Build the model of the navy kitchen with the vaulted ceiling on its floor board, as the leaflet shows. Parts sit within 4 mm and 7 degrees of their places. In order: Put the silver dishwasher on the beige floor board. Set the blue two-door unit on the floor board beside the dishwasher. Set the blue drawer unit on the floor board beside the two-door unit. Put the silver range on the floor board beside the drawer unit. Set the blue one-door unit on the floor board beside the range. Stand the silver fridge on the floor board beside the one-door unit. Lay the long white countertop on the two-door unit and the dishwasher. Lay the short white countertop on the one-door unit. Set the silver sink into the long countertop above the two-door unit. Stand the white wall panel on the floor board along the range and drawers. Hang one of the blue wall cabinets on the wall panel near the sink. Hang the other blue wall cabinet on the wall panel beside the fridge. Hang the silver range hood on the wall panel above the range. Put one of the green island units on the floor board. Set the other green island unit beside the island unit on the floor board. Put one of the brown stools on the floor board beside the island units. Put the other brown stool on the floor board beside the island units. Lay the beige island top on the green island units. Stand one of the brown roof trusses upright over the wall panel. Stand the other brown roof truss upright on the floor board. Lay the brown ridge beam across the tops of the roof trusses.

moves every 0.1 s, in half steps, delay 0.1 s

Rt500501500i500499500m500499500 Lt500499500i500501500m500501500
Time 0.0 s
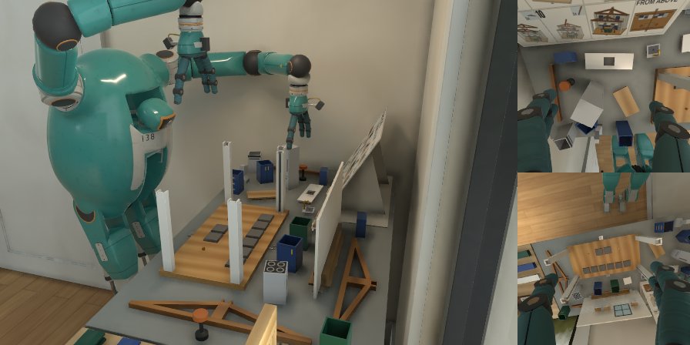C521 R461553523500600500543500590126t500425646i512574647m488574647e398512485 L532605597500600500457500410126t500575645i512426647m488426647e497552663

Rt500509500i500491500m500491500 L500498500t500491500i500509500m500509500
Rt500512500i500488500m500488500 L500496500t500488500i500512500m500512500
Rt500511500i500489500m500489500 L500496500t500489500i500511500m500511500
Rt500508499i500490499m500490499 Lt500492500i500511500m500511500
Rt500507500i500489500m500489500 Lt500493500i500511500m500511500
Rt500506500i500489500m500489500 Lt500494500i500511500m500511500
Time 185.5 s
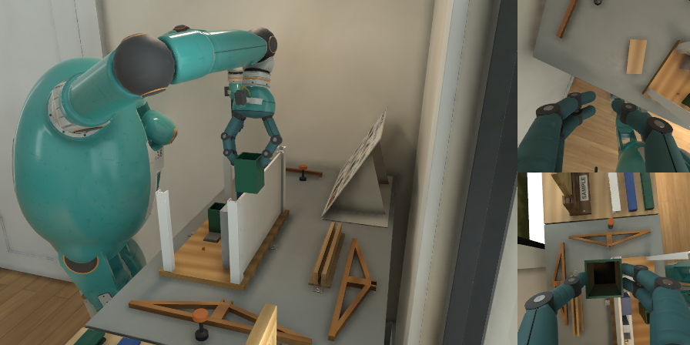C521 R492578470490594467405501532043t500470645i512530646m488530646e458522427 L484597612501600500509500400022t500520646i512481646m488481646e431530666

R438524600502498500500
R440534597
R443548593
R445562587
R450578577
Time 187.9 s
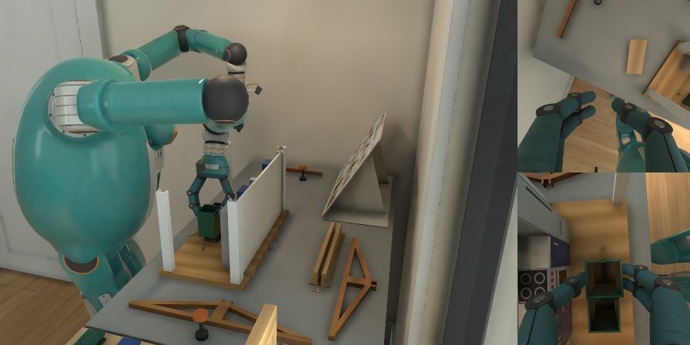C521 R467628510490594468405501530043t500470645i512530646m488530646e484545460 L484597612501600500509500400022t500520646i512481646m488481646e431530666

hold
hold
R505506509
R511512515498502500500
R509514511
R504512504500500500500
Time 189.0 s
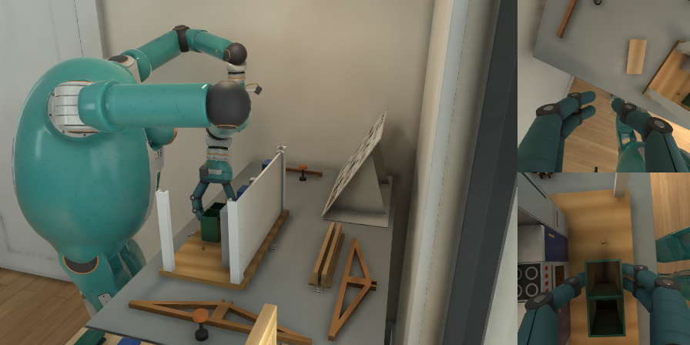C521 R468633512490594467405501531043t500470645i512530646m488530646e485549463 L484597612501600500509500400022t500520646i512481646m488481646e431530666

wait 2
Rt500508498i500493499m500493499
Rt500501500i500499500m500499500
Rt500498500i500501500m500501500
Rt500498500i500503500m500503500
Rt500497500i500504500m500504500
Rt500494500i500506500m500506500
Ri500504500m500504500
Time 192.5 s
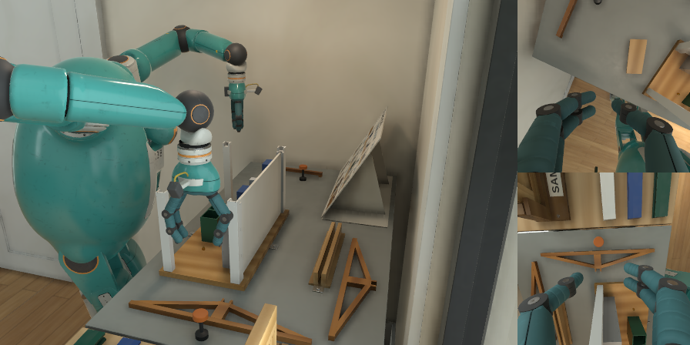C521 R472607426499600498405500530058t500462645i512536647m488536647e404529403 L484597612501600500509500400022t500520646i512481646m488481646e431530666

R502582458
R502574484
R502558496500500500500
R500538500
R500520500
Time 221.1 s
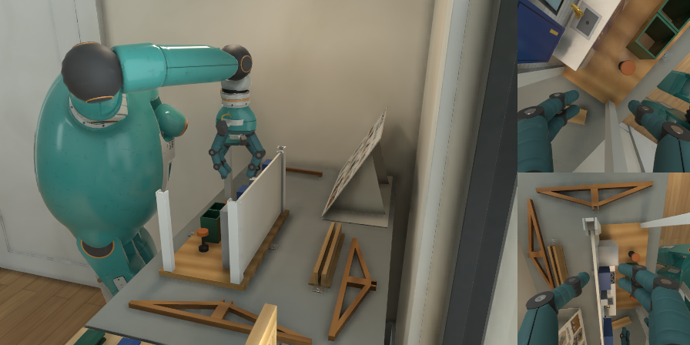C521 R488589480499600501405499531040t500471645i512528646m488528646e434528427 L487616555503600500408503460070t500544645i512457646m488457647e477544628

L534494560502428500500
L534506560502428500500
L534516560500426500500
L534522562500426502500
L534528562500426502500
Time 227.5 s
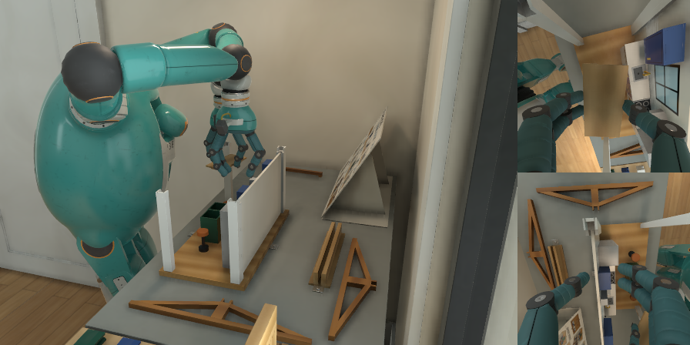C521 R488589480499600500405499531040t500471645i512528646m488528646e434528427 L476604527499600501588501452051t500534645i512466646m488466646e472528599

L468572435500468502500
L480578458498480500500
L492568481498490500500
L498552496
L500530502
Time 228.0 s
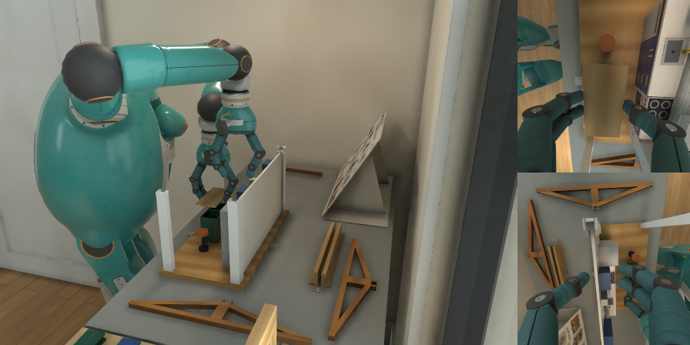C521 R488589480499600500405499531040t500471645i512528646m488528646e434528427 L471622517499600501595502468051t500534645i512466646m488466646e471539587

L498512500
L500504500
hold
hold
hold
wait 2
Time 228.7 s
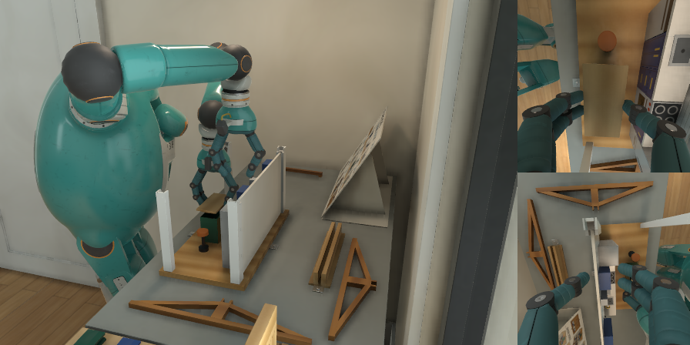C521 R488589480499600500405499531040t500471645i512528646m488528646e434528427 L471624516499600500595501468051t500534645i512466646m488466646e471540587

hold
L500498500
hold
L500498500
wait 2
L502504502500500496500
L502510502501498494500
L500512502
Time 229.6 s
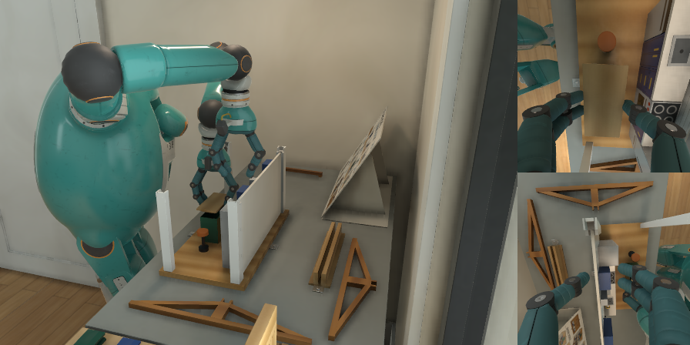C521 R488589480499600500405499531040t500471645i512528646m488528646e434528427 L472624517501600501595500468051t500534645i512466646m488466646e471539587

L498512500
L500514500
L500514500
L500512500
L500508500
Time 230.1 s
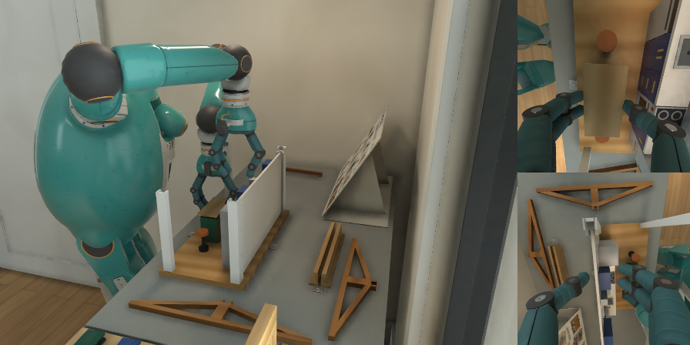C521 R488589480499600500405499531040t500471645i512528646m488528646e434528427 L471628517501600501595499468051t500534645i512466646m488466646e471541586

L500504500
L500502500
hold
hold
Rt500504500i500496500m500497500 Lt500489498i500508499m500508499
Rt500505500i500495500m500496500 Lt500496500i500503500m500503500
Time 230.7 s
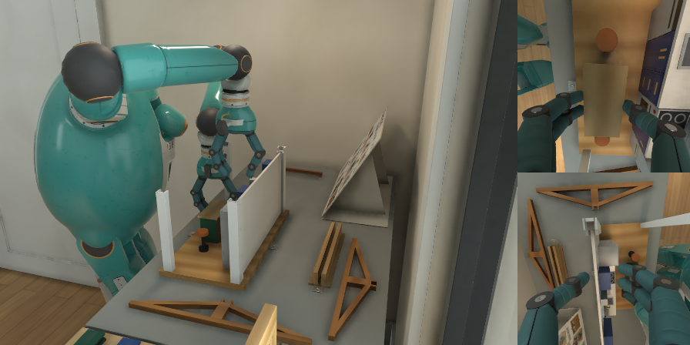C521 R488589480499600500405499531039t500472645i512527646m488527646e434528427 L472629517501600501595499468051t500534645i512466646m488466646e471542586

Rt500505500m500496500 Lt500501500i500499500m500499500
Rt500505500i500495500m500496500 Lt500502500i500498500m500498500
Ri500496500m500496500 Lt500503500i500497500m500497500
Rt500501500i500499500m500500501 Lt500504500i500496500m500496500
Rt500505498i500497499m500497499 Lt500506500i500495500m500495500
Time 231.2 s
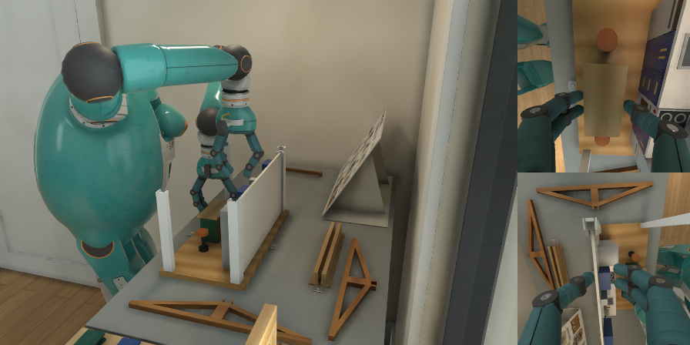C521 R488589480499600500405499531026t500478645i512521646m488522646e434528427 L471629517501600501595499468058t500538646i512463647m488463647e471542586

Rt500501500i500499500m500498500 Lt500504500
Rt500504499i500497499m500497499
Rt500507498i500494499m500494499
Rt500499501i500500501m500500501
L500498500
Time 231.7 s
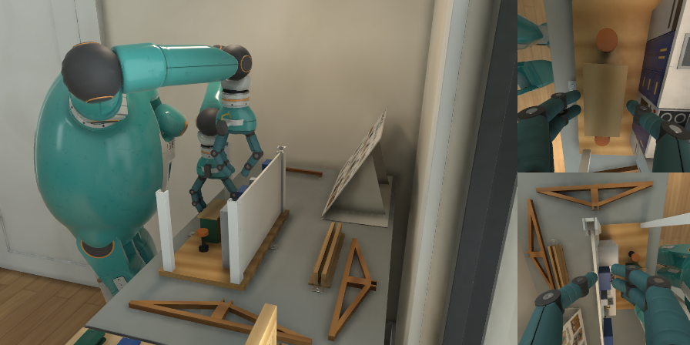C521 R488589480499600500405499531016t500484644i512517646m488518646e434528427 L472629517501600501595499468065t500542646i512459646m488459647e471542586

Ri500503501m500502501 L500492500
L500474500
Rt500499500 L500454500
L504430504
L505412513
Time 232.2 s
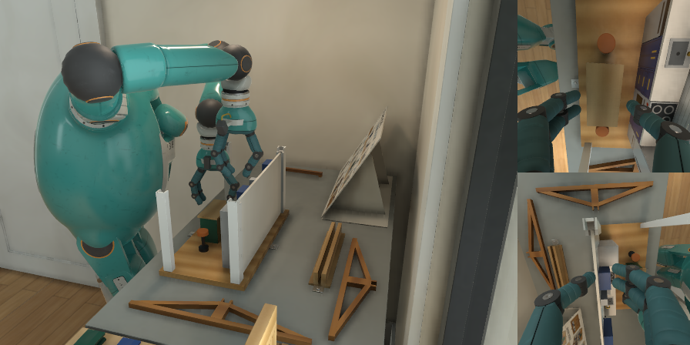C521 R488589480499600500405499531023t500479646i512520647m488520647e434528427 L472619517501600501595499468065t500542646i512459646m488459647e471536588

L510410539
L518416566
L522430585
L525438593
L526448599
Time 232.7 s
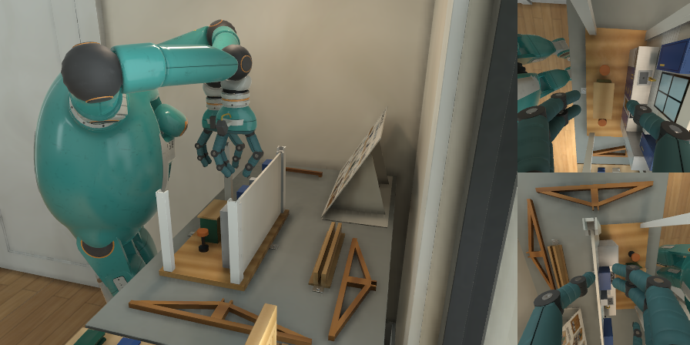C521 R488589480499600501405499531023t500479646i512520647m488520647e434528427 L476597535501600500595499468065t500542646i512459646m488459647e472522608

L526454601
L528464605
L528476607
L527488609
L529498609e472500598
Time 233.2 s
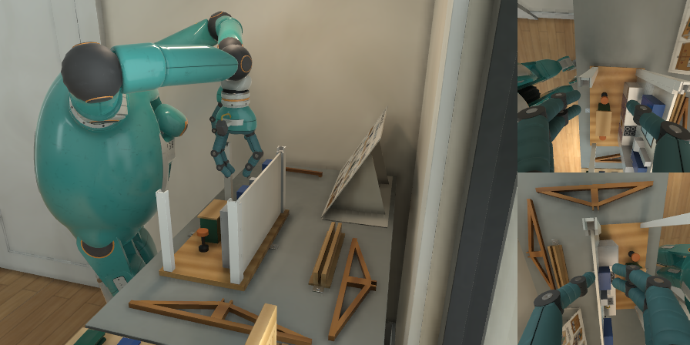C521 R488589480499600501405499531023t500479646i512520647m488520647e434528427 L484589564501600500595499468065t500542646i512459646m488459647e469519636

L529504611e467504595
L527508609e465510591
L529512609e462514585
L528514607500500500500
L525512595
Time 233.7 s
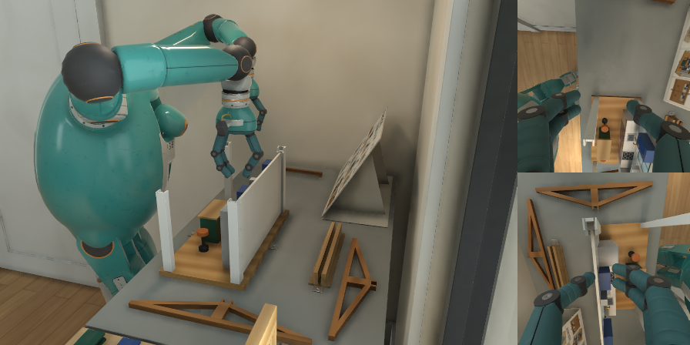C521 R488589480500600501405499531023t500479646i512520647m488520647e434528427 L492591594501600500595499468065t500542646i512459646m488459647e459522661

L522518583
L516522558
L511526535
L505520515
hold
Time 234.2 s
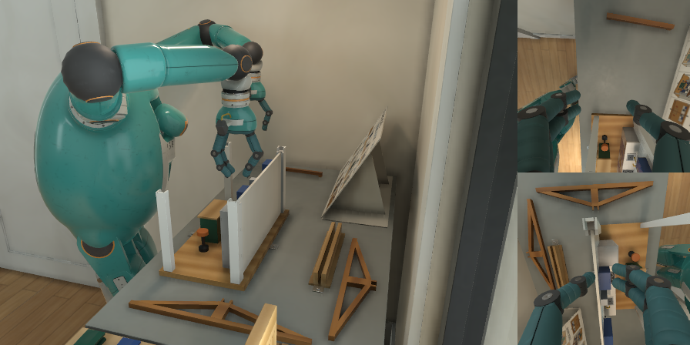C521 R488589480499600500405499531023t500479646i512520647m488520647e434528427 L496597608501600500595499468065t500542646i512459646m488459647e454526669

hold
hold
hold
hold
R498494500 L502500500
R498488500500500498500 L502502500
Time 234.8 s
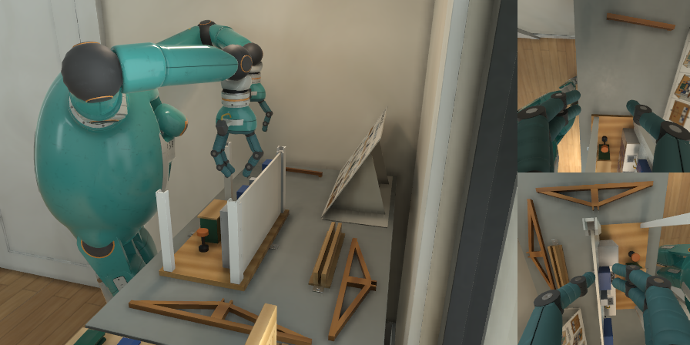C521 R488588480499600500405499531023t500479646i512520647m488520647e434527427 L496597608501600500595499468065t500542646i512459646m488459647e454526669

hold
hold
hold
B500500504
B499501517
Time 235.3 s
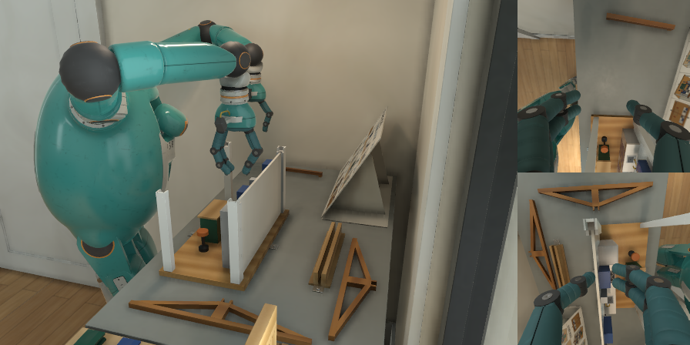C521 R488587480500600501405500531023t500479646i512520647m488520647e434527427 L496597608501600500595499469065t500542646i512459646m488459647e454526669

B498502535
B497502550
B497502556
B498502552
R500500498 B498502539
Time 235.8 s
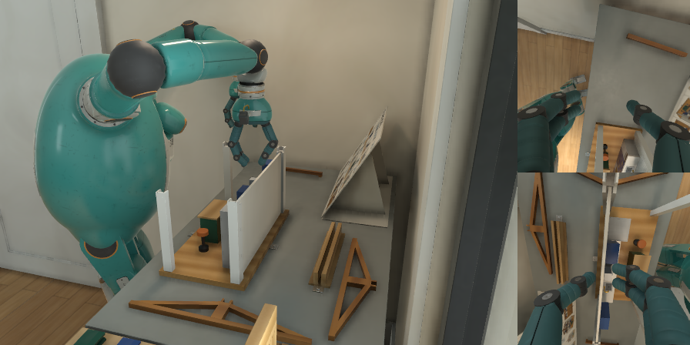C521 R498587498500600501401500514023t500479646i512520647m488520647e455527436 L485597625501600500599499486065t500542646i512459646m488459647e432526678

B499501521
hold
hold
hold
R500500500
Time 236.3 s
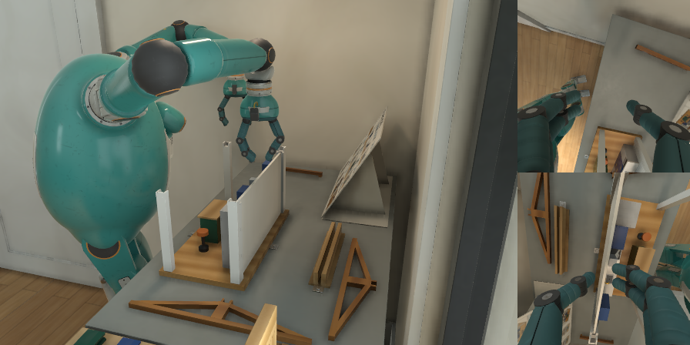C521 R501587501500600501401500510023t500479646i512520647m488520647e459527439 L482597628501600500599499489065t500542646i512459646m488459647e428526679

hold
hold
hold
R517508490
R536524479
R561538468500498500500
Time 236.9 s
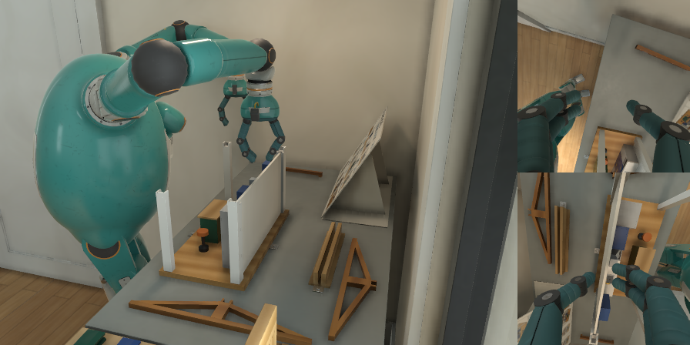C521 R503589500500600501401500510023t500479646i512520647m488520647e459528439 L482597628501600500599499489065t500542646i512459646m488459647e428526679

R582546460500496500500
R597550455
R601550452500496498500
R603550450498496498500
R603552450498496498500
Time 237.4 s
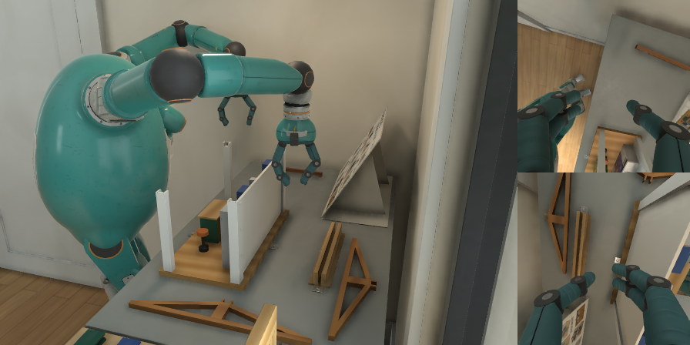C521 R526601488500600501400500507023t500479646i512520647m488520647e469533444 L482597628501600500599499489065t500542646i512459646m488459647e428526679

R603552450500496498500
R603552452500496498500
R599556453498496498500e559538554
R592562459
R576568467498498498500
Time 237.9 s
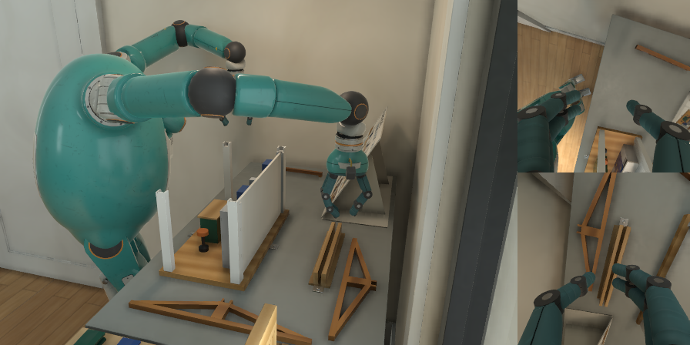C521 R554616475500600500400500504023t500479646i512520647m488520647e485544457 L482597628501600500599499489065t500542646i512459646m488459647e428526680

R551576477500498498500
R527570489
R510556497
R502532500
R500514500
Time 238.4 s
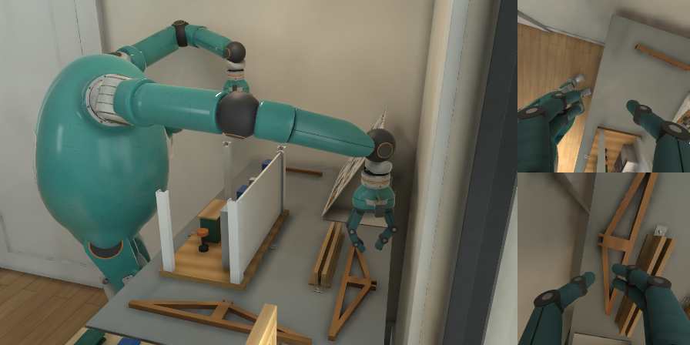C521 R563634471500600501400500503023t500479646i512520647m488520647e491556465 L482597628501600500599499489065t500542646i512459646m488459647e428526680

R500506500
hold
hold
hold
R500520500
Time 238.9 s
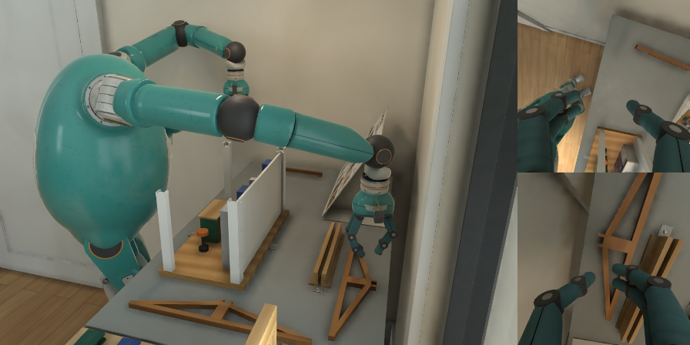C521 R563635471501600501400501503023t500479646i512520647m488520647e491556465 L482597628501600500599499489065t500542646i512459646m488459647e428526680

R500542500
R500554502500498502500
R500550500
R500542502
R500530500
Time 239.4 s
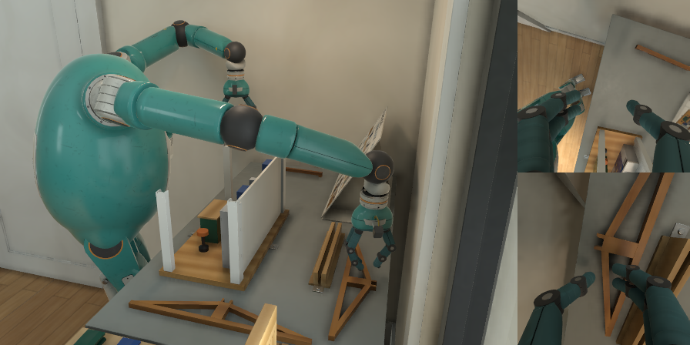C521 R563646471500600500400500502023t500479646i512520647m488520647e492564469 L482597628501600500599499489065t500542646i512459646m488459647e428526680

R500516500
hold
R500500500
hold
Rt500504500i500496500m500495500
Rt500505500i500495500
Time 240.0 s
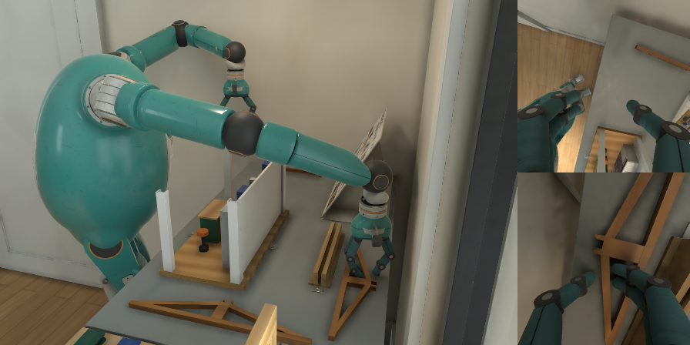C521 R563649471500600500400500502023t500479646i512520647m488520647e492565470 L482597628501600500599499489065t500542646i512459646m488459647e428526680

Rt500505500i500495500m500495500
Rt500505500i500495500m500495500
Rt500505500i500495500m500494500
Rt500505500i500495500m500494500
Rt500501500i500497500m500499500
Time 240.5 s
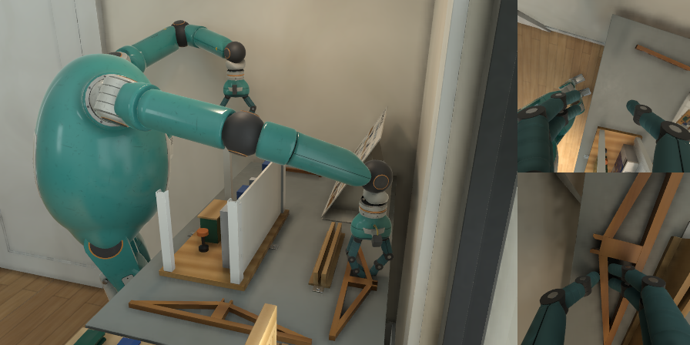C521 R563649471500600500400500502009t500486646i512513647m488512647e492565470 L482597628501600500599499489065t500542646i512459646m488459647e428526680

Rt500509496i500494497m500493497
Rt500517491i500487494m500487494
Rt500523487i500482491m500482491
R500496500i500483492 L500496500
R500478500i500483492 L498474500500500498500
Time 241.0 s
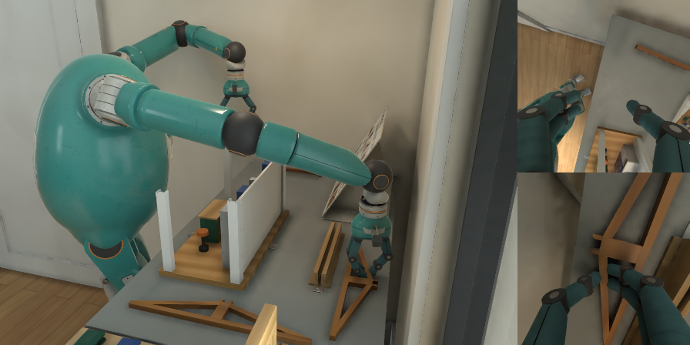C521 R563649471500600500400500502006t500489645i512511646m488511646e492565470 L482597628501600500599499489065t500542646i512459646m488459647e428526680

R500456500t500521489m500482492 L498458500
R500430500 L498456500
R500412500 L500466500
R500398500 L500480500
R498392500
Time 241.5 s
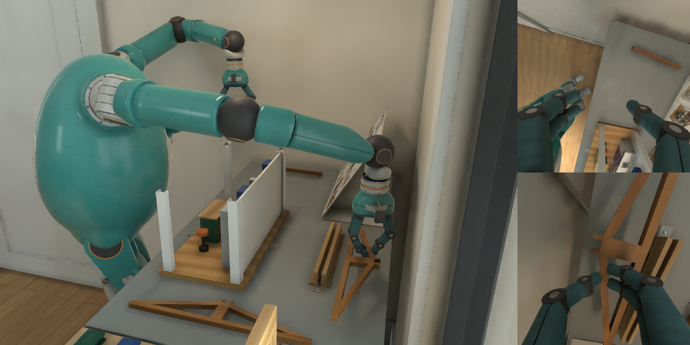C521 R563629471500600500400500502005t500489644i512511646m488511647e490553464 L482587628502600500599498489065t500542646i512459646m488459647e426523679

R498390500
R500390500
R500390500
R500394502
R498402500
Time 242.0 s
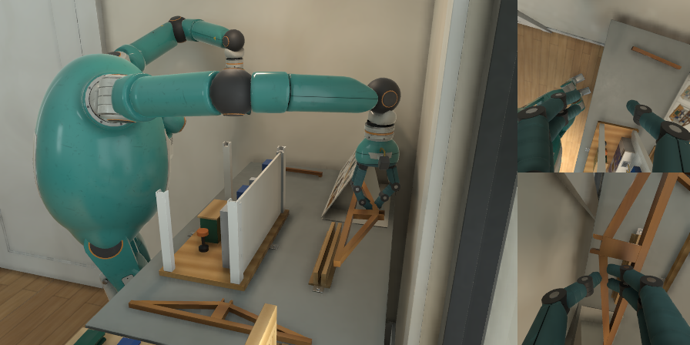C521 R563599471500600501400500502005t500489644i512511646m488511647e488540463 L482587628502600500599498489065t500542646i512459646m488459647e426523679

R498418500
R500434500
R502450500
R500472500
hold
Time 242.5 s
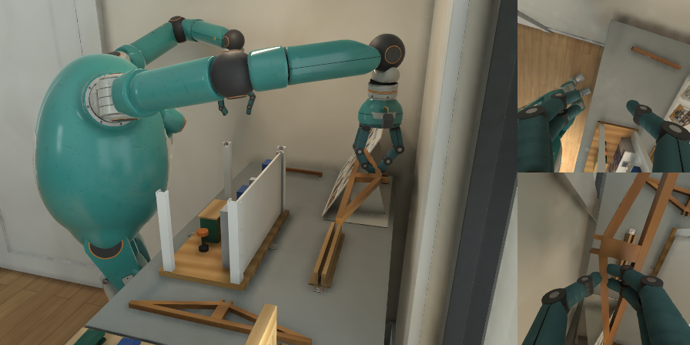C521 R563583471500600501400500502005t500489644i512511646m488511647e488534466 L482587628502600500599498489065t500542646i512459646m488459647e426523679

hold
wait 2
L500500502
L502502502
L502504502
hold
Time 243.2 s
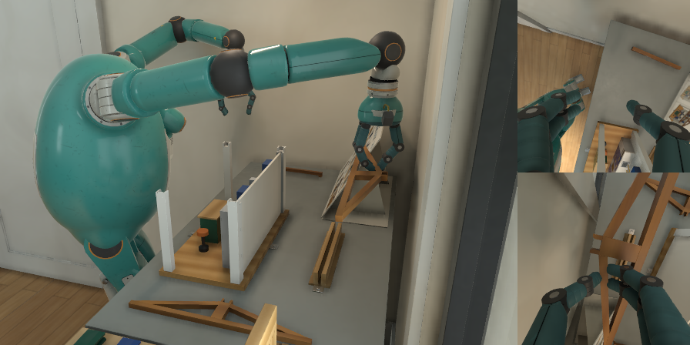C521 R563583471500600500400500502005t500489644i512511646m488511647e488534466 L482588628502600500599498489065t500542646i512459646m488459647e426523679

hold
hold
B498499499
B493494496
B486488491
B478482486
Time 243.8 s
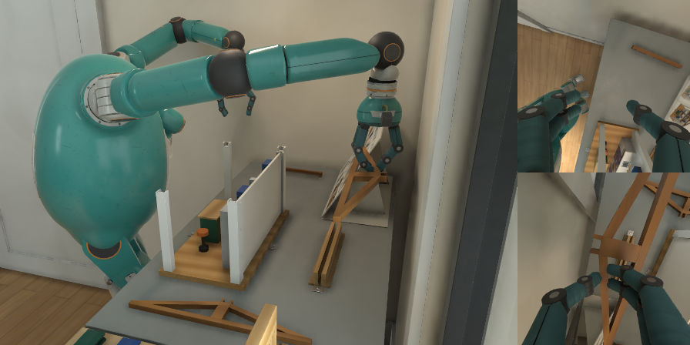C521 R560583466500600500400500503005t500489644i512511646m488511647e485534461 L481588625502600500599498488065t500542646i512459646m488459647e426523676

L497496492502500498500 B470477482
B465472479
B461469476
B458467474
Rt500520490i500482492m500481491 B456466474
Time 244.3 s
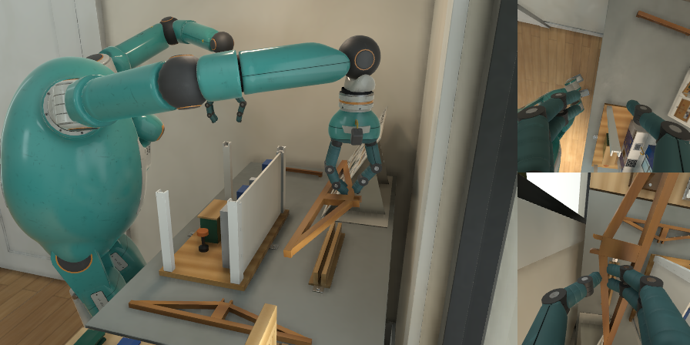C521 R537583432500600500401500512005t500489644i512511646m488511647e463534434 L472588597502600501598498480065t500542646i512459646m488459647e421523653

B457466474
B459468475
B462470477
L502502504 B466474479
B472478483
